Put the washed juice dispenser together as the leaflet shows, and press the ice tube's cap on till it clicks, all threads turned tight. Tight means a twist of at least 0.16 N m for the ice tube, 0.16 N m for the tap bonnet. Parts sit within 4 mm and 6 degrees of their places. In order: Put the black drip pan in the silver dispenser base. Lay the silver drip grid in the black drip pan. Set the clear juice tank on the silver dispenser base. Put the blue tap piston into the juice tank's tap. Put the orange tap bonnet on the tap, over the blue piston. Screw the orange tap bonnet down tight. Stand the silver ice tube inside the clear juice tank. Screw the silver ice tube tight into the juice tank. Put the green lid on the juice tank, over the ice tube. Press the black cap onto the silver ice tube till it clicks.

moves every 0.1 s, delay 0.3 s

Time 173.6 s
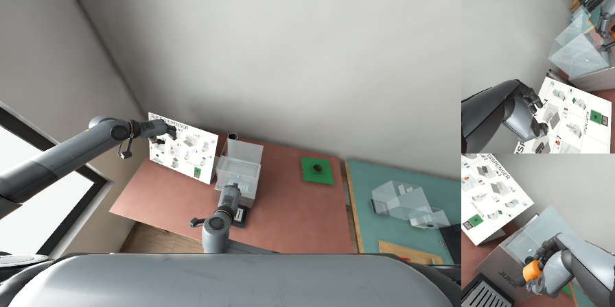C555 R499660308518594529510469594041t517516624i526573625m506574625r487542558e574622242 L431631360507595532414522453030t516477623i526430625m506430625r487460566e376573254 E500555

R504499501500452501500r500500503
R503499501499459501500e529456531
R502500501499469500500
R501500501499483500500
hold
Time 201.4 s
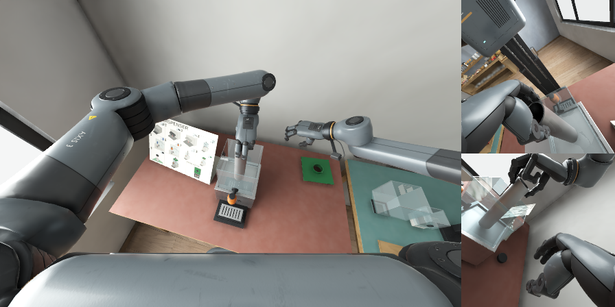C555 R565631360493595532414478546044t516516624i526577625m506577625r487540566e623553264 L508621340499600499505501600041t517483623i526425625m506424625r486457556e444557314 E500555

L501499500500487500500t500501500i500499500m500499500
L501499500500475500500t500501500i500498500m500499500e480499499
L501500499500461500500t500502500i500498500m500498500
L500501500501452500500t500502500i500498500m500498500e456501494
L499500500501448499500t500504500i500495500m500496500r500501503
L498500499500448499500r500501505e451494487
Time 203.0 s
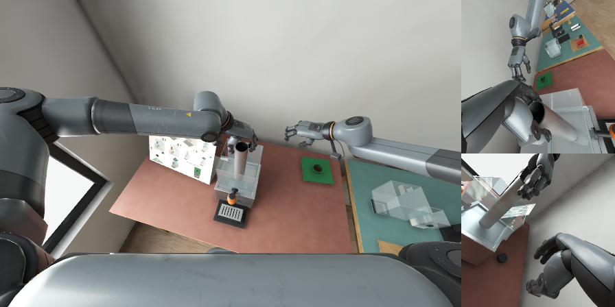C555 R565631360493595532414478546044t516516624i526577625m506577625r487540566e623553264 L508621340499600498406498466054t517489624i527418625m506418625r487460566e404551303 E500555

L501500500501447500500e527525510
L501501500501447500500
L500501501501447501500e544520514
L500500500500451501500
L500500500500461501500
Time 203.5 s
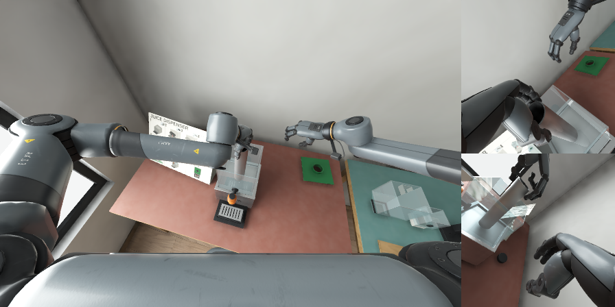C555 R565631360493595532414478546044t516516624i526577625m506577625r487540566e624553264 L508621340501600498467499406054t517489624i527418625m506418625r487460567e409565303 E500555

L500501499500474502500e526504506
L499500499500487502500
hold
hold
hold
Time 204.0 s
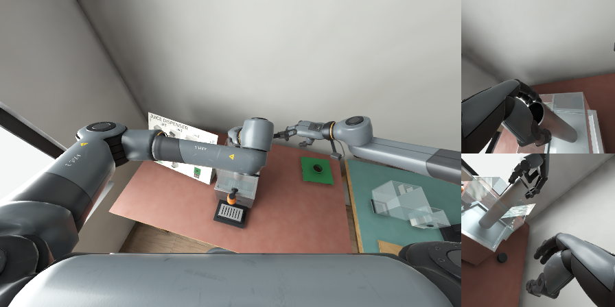C555 R565631360493595532414478546044t516516624i526577625m506577625r487540566e623553264 L508621340502600500544499410054t517489624i527418625m506418625r487460567e428574308 E500555

hold
L501500500500501500500t500498500i500502500m500502500
L501500500500502500500t500495500i500505500m500505500
L500500500500502500500m500505500
L499500500500502500500t500496500i500505500m500505500
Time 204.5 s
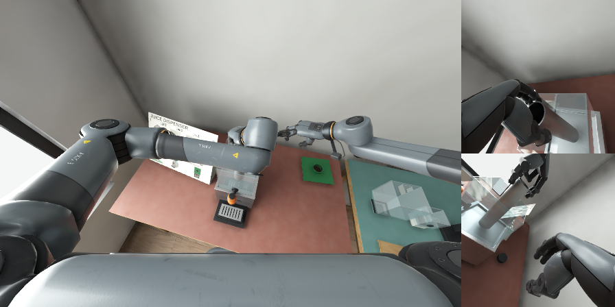C555 R565631360493595532414478546044t516516624i526577625m506577625r487540566e623553264 L508621340500600500546500411054t517489624i527418625m506418625r487460567e429573309 E500555

L499500500500502500500t500501500i499505500m500505500
L499500500500502500500i499506500m500502500
L500500499499502500500t500499500i500501500
L500500499499504500500t500492499i500502499m500503499r500500499
L500500499500513500500t501486498i500505499m500505498r500500497
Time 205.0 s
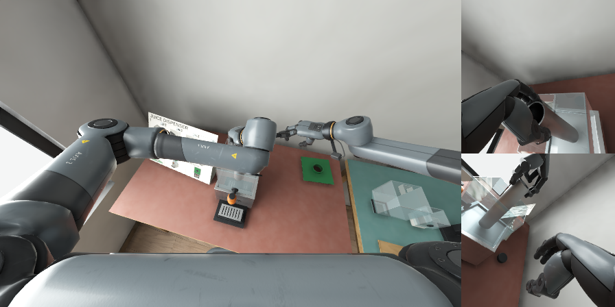C555 R565631360493595532414478546044t516516624i526577625m506577625r487540566e623553264 L508621340500600500543500410045t517486624i526424625m506424625r487460567e428573309 E500555

L500500499500524499500t501484498i499507499m500507498
L500500499500538499500r500500497e466482494
L500500499500548500500t501485498i499509499m500508498r500500497
L500500499500551500500r500500497
L500500499499552499500r500500497e466477487
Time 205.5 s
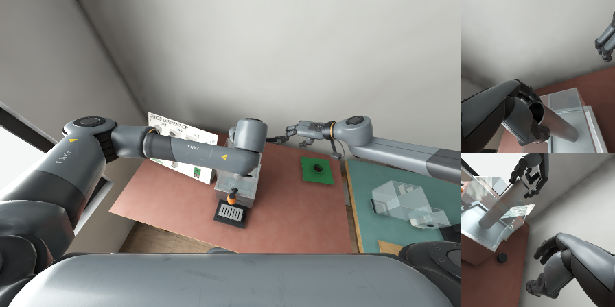C555 R565631360493595532414478546044t516516624i526577625m506577625r487540566e623553264 L508621340501600499516499401043t517484623i526425625m506425625r487460564e423571308 E500555

L499501499499552499500
L499501499499551500500r500499497
L499501499499545500500e499464503
L499501500499538499500
L499501500499534500500r500499499
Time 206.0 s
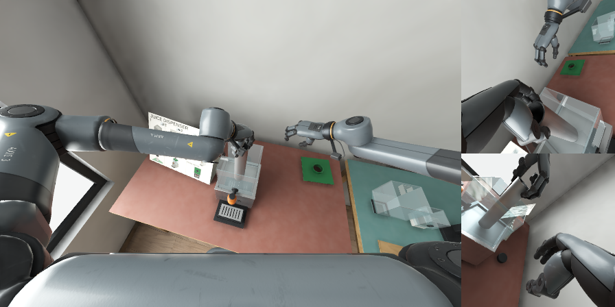C555 R565631360493595532414478546044t516516624i526577625m506577625r487540566e623553264 L508621340500600499428499431042t517484624i526425625m506425624r487460560e404558302 E500555

L499501500500534500500
L499501500500534500500e514501508
L499500501499536501500
L499500500499543501500
L499500500499550500500e533520514
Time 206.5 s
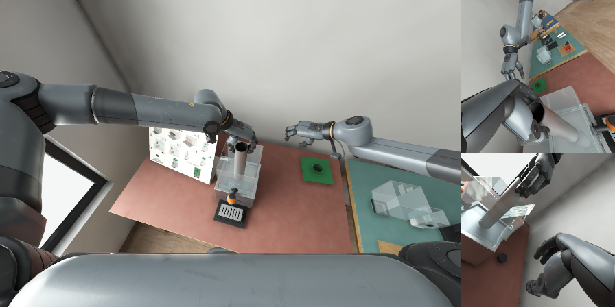C555 R565631361493595532414478546044t516516624i526577625m506577625r487540566e623553265 L508621340500600499400500495042t517484624i526425625m506425624r487458557e407544305 E500555

L499500500500552500500
L500500501500553501500
L499500501500553501500e551507511
L499500501500551501500
L500500501500542501500
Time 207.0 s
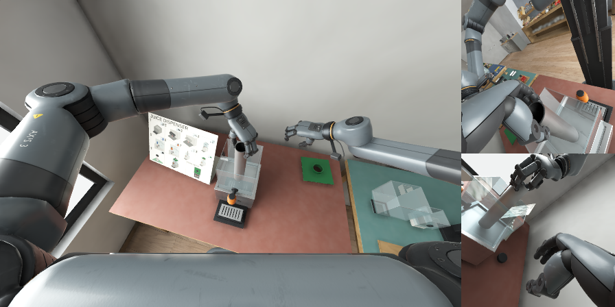C555 R565631360493595532414478546044t516516624i526577625m506577625r487540566e623553264 L508621339500600499432501573042t517484624i526425625m506425624r487458557e421553311 E500555

L500499501500532501500e529497501
L499499500501518500500
hold
hold
hold
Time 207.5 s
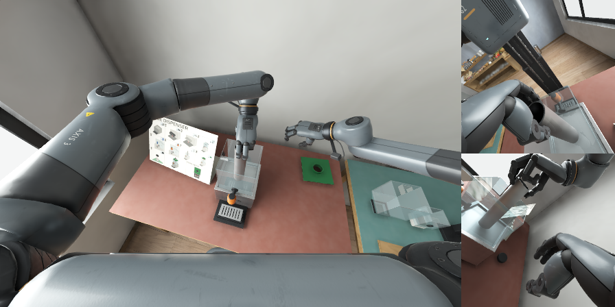C555 R565631360493595532414478546044t516516624i526577625m506577625r487540566e623553264 L508621340499600498499502600042t517484624i526425625m506425625r487458557e443555315 E500555

hold
L500499501500499500500t500493499i500504499m500504499
L500499501500497500500t501500500i500501500m500501500
L500499500500486500500t500501500i500499500m500499500
L500500500500474500500t500502500i500499500m500499500
L500500500500461500500t500502500i500498500m500498500e465499497
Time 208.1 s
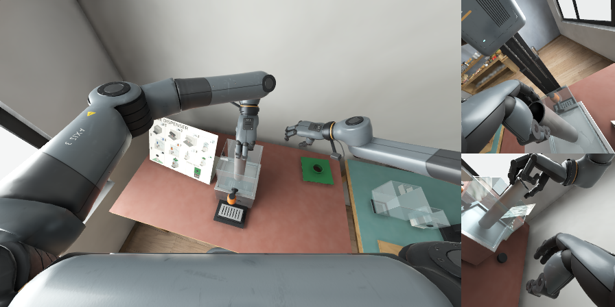C555 R565631360493595532414478546044t516516624i526577625m506577625r487540566e623553264 L508621340499600499503501600043t517484624i526424625m506425625r487458557e444555315 E500555

L499500500501450500500t500503500i500497500m500498500
L499500500501446500500t500503500i501494500m500495500r500501503e449494490
L499500499500446499500r500501505e451487487
L500500498500447499500i500498500r500502506
L501500499500449499500r500501506e467471486
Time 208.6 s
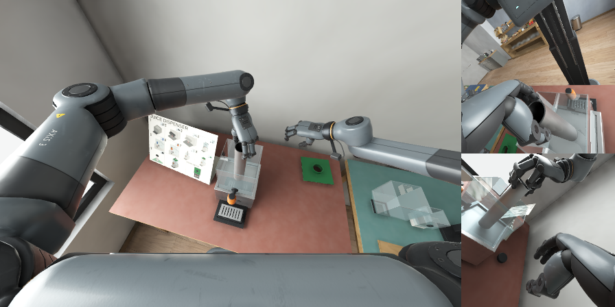C555 R565631360493595532414478546044t516516624i526577625m506577625r487540566e623553264 L508621340498600499440499580050t517488624i526421625m506422625r487458557e430554313 E500555

L501500499500460499500t500499500e483464491
L501499499500473499500e496464495
L501500500501480499500r500500501e505463497
L500500501501481500500e510463497
L499500500500481500500r500500501e511468497
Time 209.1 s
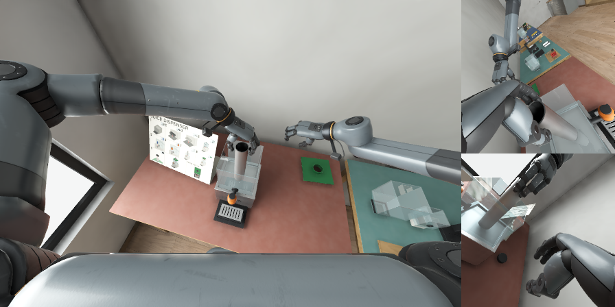C555 R565631361493595532414478546044t516516624i526577625m506577625r487540566e624553265 L508621340499600498400499505054t517489624i527417625m506418625r487460566e412542307 E500555

L499500499500481500500e507479497
L500500497499479500500
L500500498499477500500
L499500501501476499500
L499500501501476499500
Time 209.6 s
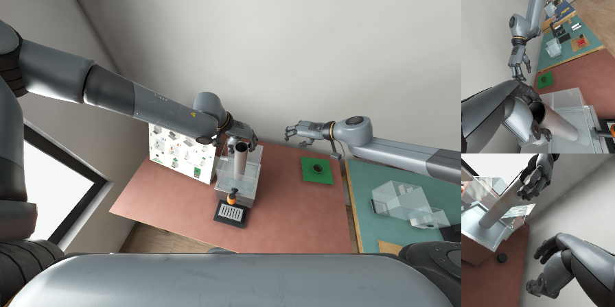C555 R565631360493595532414478546044t516516624i526577625m506577625r487540566e623553264 L508621340499600499404499472054t517488624i527417625m506418625r487460567e415524305 E500555

L500500501500468500500e497523502
L501500501500456500500
L502499500501448500500e518521512
L502500500501445500500
L501500501501445501500e541515517
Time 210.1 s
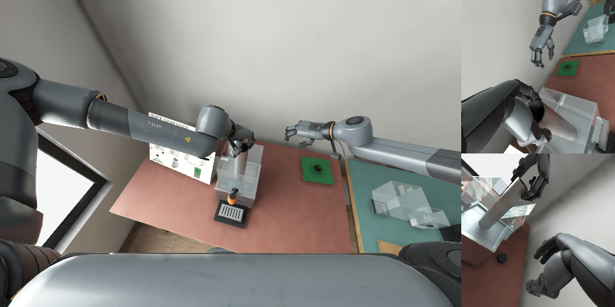C555 R566631360493595532414478546044t516516624i526577625m506577625r487540566e624553264 L508621340500600498435498424054t517488624i527417625m506418625r487460567e409539305 E500555

L500501500500445501500
L500500500500452501500
L500500499500462501500e534511507
L500500498500476501500
hold
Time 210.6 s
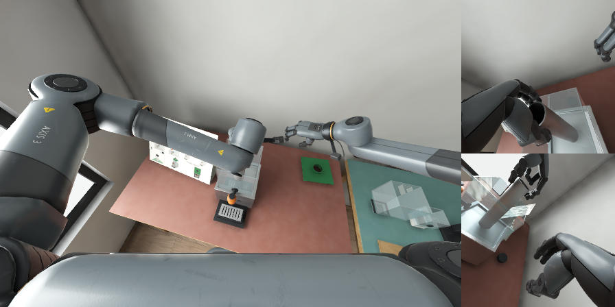C555 R565631360493595532414478546044t516516624i526577625m506577625r487540566e623553264 L508621340502600499531499405054t517488624i527417625m506418625r487460567e424550312 E500555

hold
hold
hold
hold
Lt500497500i500502500m500504500
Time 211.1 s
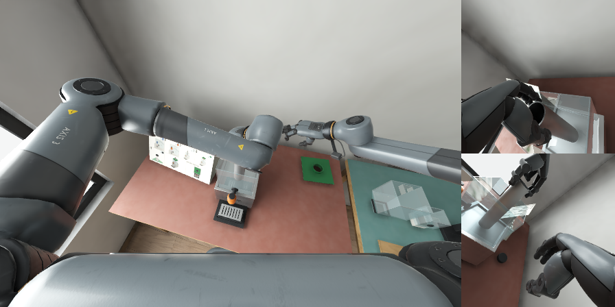C555 R565630360493595532414478546044t516516624i526577625m506577625r487540566e623552264 L508621340501600500557499418054t517488624i527417625m506418625r487460567e433553314 E500555

L500500500500501500500t500495500i500504500m500505500
L500500500500502500500i500505500m500506500
Lt500496500i500505500m500506500
L499500500500502500500t500501500i499506500m500506500
Li499506500m500500499
L500500500500502500500t500497500i500502499m500502499
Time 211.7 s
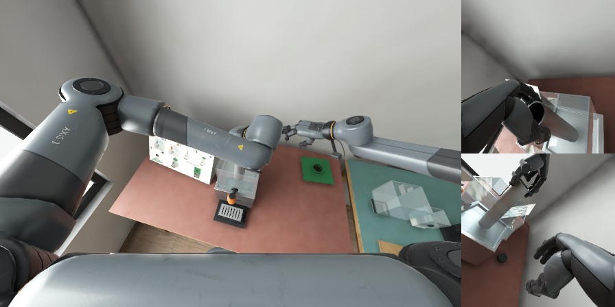C555 R565630360493595532414478546044t516516624i526577625m506577625r487540566e623552264 L508621340501600500555499417047t517485624i526421625m506423625r487460567e433552314 E500555

L500500499500504500500t500489499i500503499m500504499r500499498
L500500499500514500500t501484498i500505499m500507499r500500497
L500500500500526500500t500484498i499507499m500507498r500500497
L500500500500539500500i499509499m500509498r500500497e470485493
L500500500500548500500r500500497
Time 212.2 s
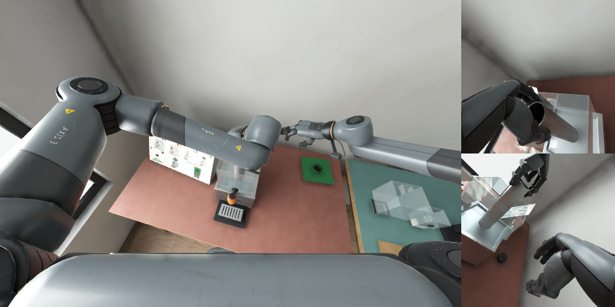C555 R565631360493595532414478546044t516516624i526577625m506577625r487540566e623552264 L508621340501600500553499415045t517486624i526425625m506425625r487460567e432552314 E500555

L500500500499553499500r500500497
L500500500499554499500i499507499m500508498r500500497e461484484
L500500499500554500500t501484498r500500497
L499501499500552500500
L499500500499539499500r500499498
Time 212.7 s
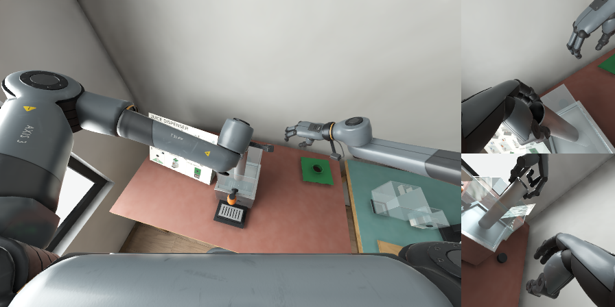C555 R565632360493595532414478546044t516516624i526577625m506577625r487540566e623553264 L509622340500600499479499402042t517484624i526425625m506426625r487460561e416547309 E500555

L499500500499526499500e507477499
L500500500499520500500
L500500500499520500500r500499499
L499501500500520500500
L499500501501518500500e521476501
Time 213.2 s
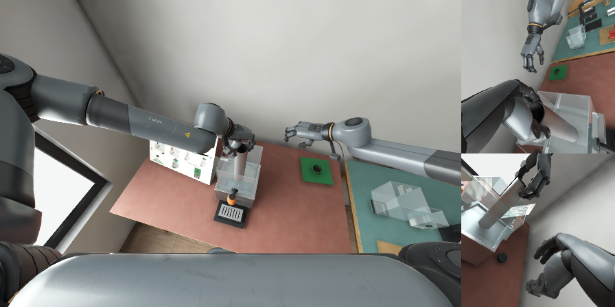C555 R565632360493595532414478546044t516516624i526577625m506577625r487540566e623553264 L509622340500600499414499448042t517484624i526425625m506426625r487459558e409535305 E500555

L500500501501517501500e507498502
L500500501500517501500
L500500500499518500500e486534504
L499500500499518500500e486537503
L500500500500518500500e492534503
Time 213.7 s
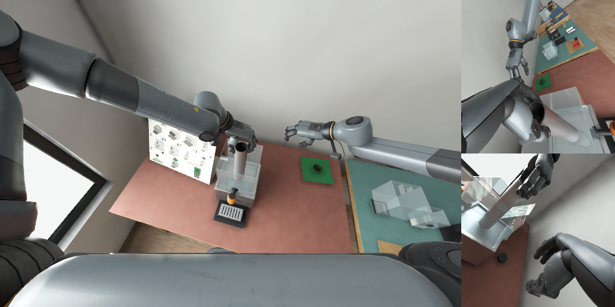C555 R565631361493595532414478546044t516516624i526577625m506577625r487540566e623553265 L508621340500600500402499481042t517484624i526425625m506426625r487458557e417523306 E500555

L500500500500523501500e498537504
L500500500500537501500
L499500501499550500500
L499500501499554500500e541523514
L500500501500554500500
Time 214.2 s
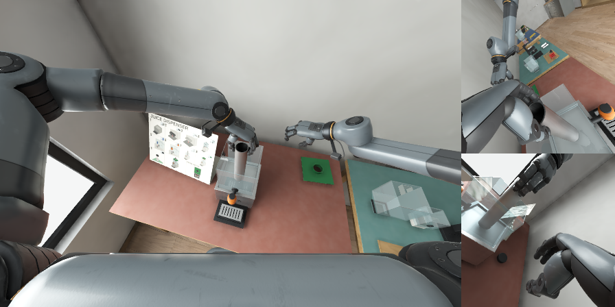C555 R565631360493595532414478546044t516516624i526577625m506577625r487540566e623553264 L509621340499600499402499518042t517484624i526425625m506426625r487458557e413541308 E500555

L500500501500554501500e552507510
L500499500500550501500e549500507
L500499501500541501500e539496503
L500499501500529501500
L500499500501514501500
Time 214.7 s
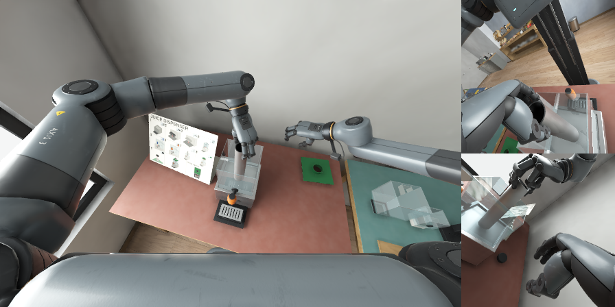C555 R565631360493595532414478546044t516516624i526577625m506577625r487540566e623553264 L508622340500600499461501592042t517484624i526425625m506426625r487458557e434553314 E500555

hold
hold
hold
L500499501
Lt499487498i500507499m500507498r500499500
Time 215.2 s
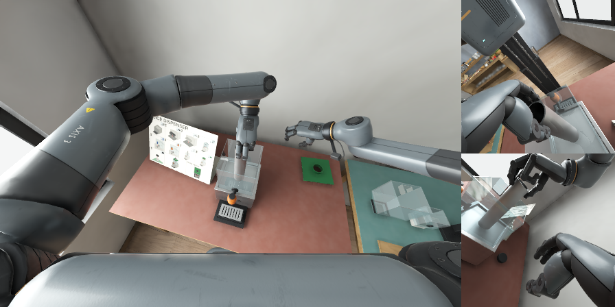C555 R565631360493595532414478546044t516516624i526577625m506577625r487540566e623553264 L508622340500600499504501600042t518484624i526425625m506426625r487458557e445552315 E500555

Lt500495499i500503499m500503499
L500499501500498500500t500501500i500499500m500499500r500501500
L500499501500489500500t500501500i500499500r500501500
L500500500500477500500t500502500i500499500m500499500e482496500
L499500499500463500500t500502500i500498500m500499500
L498500500500452500500t500504500i500495500m500495500
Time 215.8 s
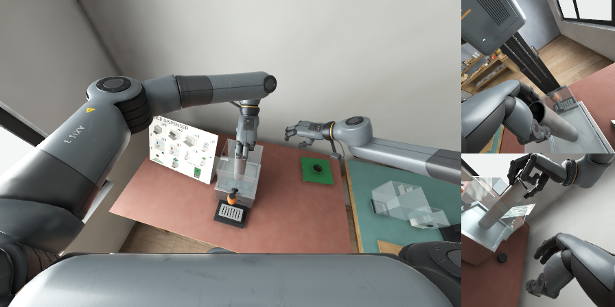C555 R565631360493595532414478546044t516516624i526577625m506577625r487540566e623553264 L508622340499600499503501600044t517485624i526423625m506425625r486457557e445552315 E500555

L498501500500446499500m500494500r500501505e451491492
L499500499500445499500t500502500r500502506
L499500499500447500500r500502506
L500500499500449500500r500500505e467473486
L501500499501459499500t500499500r500500504
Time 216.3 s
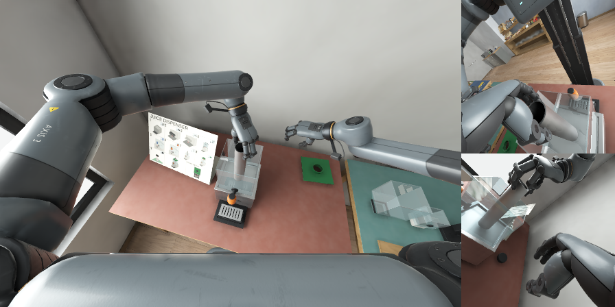C555 R565631360493595532414478546044t516516624i526577625m506577625r487540566e623553264 L508621340499600499436500576053t517489624i527419625m506419625r487459558e427549313 E500555

L501500499501473499500
L500501499500481499500e500476496
L500500500500483499500e506471497
L500500501500484500500
L500500500500484500500e511473497
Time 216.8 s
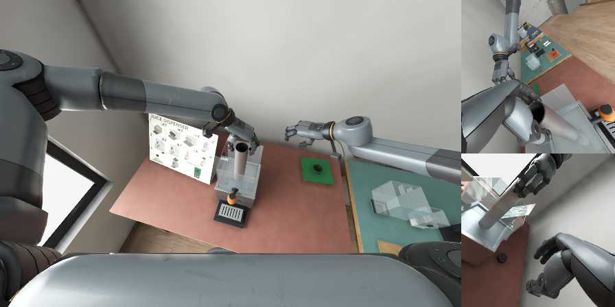C555 R565631361493595532414478546044t516516624i526577625m506577625r487540566e623553265 L508622340499600499400499505055t517489624i527418625m506417625r487460566e413537307 E500555

L499500499500484500500e511476497
L500500498500482500500
L500500498500478500500
L499500500500476499500e476535498
L499499502500476499500
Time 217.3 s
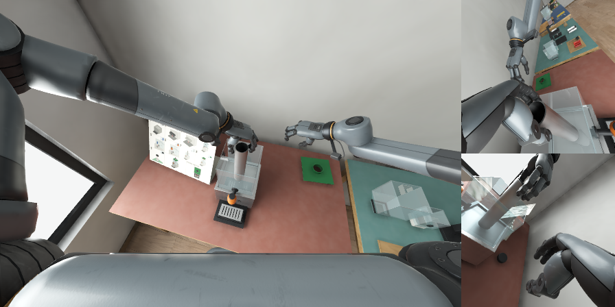C555 R565631360493595532414478546044t516516624i526577625m506577625r487540566e623553264 L508622340500600499403499474054t517488624i527418625m506417625r487460566e418522306 E500555

L500500501500471500500
L501500500501459500500e501527504
L502499500501450500500
L501499500500446500500e529519514
L500500500500445500500
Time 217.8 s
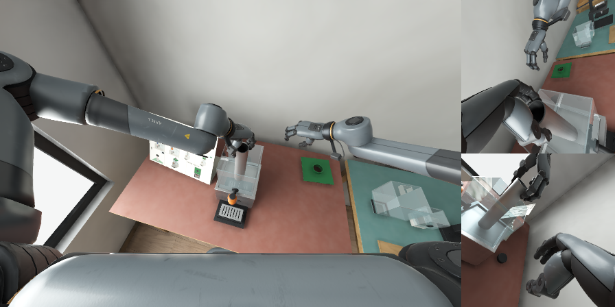C555 R566631360493595532414478546044t516516624i526577625m506577625r487540566e624553264 L508622340500600498426499433054t517488624i527418625m506417625r487460566e409538305 E500555

L500501501501446501500e544515516
L500501500500449501500
L501500499500459501500
L501500498500472502500
L500500499500486501500
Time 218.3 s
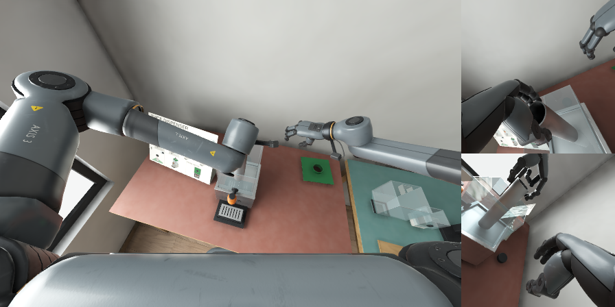C555 R565631360493595532414478546044t516516624i526577625m506577625r487540566e623553264 L508621341502600499516499401054t517488624i527418625m506417625r487460566e423548312 E500555

hold
hold
hold
L500500500499501500500t500496500i500504500m500505500
L500500500499502500500i500505500
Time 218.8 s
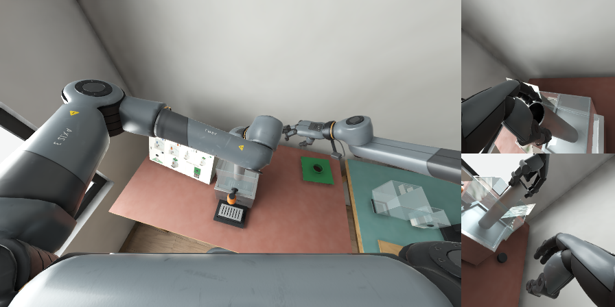C555 R565631360493595532414478546044t516516624i526577625m506577625r487540566e623552264 L508621340501600500558499418054t517488624i527418625m506417625r487460566e433553314 E500555

L500500499500502500500t500496499m500506499e499496500
L500500499500502500500t500501499i499506499m500506499
L499500500500502500500t500502500i499506500m500506500
L499500500500502500500t500499500i500501500m500501500
L500500499500502500500t500492500i500502500m500501500
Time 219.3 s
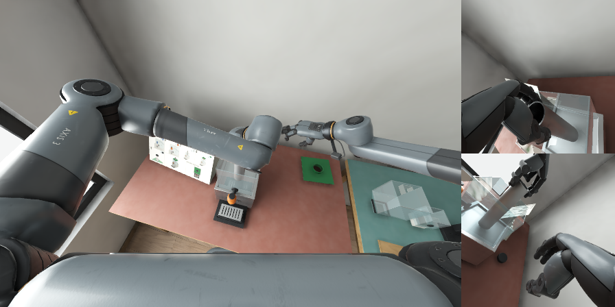C555 R565631360493595532414478546044t516516624i526577625m506577625r487540566e623553264 L508621340501600499556499417047t517486624i526422625m506422625r487460566e433553314 E500555

L501500499500504500500t500486499i500504499m500503499r500500497
L500500500500513500500t500484498i500507499m500506498
L500500500500526500500t501486498r500500497
L499500500500539500500t501485498i499509499m500508498r500500497e470485494
L499500500500549500500r500500497
